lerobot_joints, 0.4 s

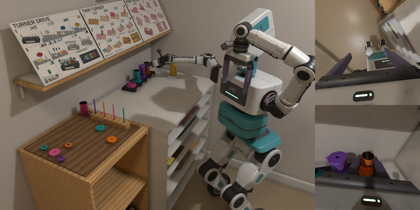R joints 96 121 -97 85 32 -39 -117, 217 -933 96, 31 -87 -39, -94 -34 0, 49. L joints 162 29 -108 92 -27 109 -117, 275 133 350, 0 0 -100, 0 -100 0, 128. Torso joints 245. Base. Camera 1142 981 876, -42 -77 -48, -88 47 0
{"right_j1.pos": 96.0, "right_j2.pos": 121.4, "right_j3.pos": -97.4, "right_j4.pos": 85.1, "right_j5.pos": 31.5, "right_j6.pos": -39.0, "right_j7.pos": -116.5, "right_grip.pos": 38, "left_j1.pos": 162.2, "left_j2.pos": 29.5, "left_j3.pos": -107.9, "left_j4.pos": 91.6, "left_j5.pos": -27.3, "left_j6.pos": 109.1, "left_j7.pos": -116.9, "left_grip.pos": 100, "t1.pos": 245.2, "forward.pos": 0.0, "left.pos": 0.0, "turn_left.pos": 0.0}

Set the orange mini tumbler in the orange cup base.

{"right_j1.pos": 96.0, "right_j2.pos": 121.5, "right_j3.pos": -97.4, "right_j4.pos": 85.2, "right_j5.pos": 31.5, "right_j6.pos": -39.1, "right_j7.pos": -116.6, "right_grip.pos": 53, "left_j1.pos": 162.3, "left_j2.pos": 29.4, "left_j3.pos": -107.9, "left_j4.pos": 91.5, "left_j5.pos": -27.3, "left_j6.pos": 109.2, "left_j7.pos": -116.9, "left_grip.pos": 100, "t1.pos": 245.2, "forward.pos": 0.0, "left.pos": -0.1, "turn_left.pos": 0.0}
